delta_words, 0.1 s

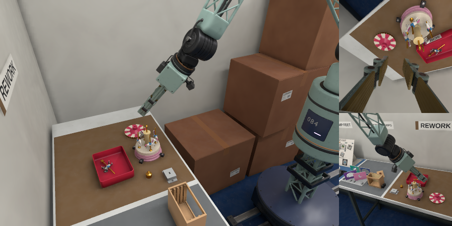R -95 478 789, -57 80 17, -30 -1 -95, 42. Camera 668, 0 54 84, 100 0 0

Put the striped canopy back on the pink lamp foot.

R left 34 down 9 away 38 cw 4
